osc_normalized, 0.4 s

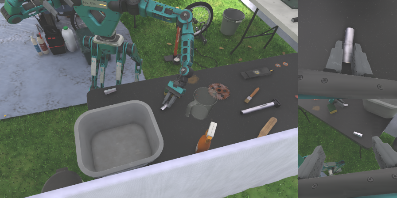R 316 -57 424, 24 74 -63, 96 -30 1, 94. L 463 520 21, 61 -34 -72, -48 -87 0, 22. Camera 1148 562 944, -60 -13 -79, -23 97 2

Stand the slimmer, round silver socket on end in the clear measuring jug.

[0.000, 0.000, 0.000, 0.000, 0.000, 0.000, -1.00, 0.204, -0.002, 0.089, -0.049, -0.009, 0.089, 1.00]
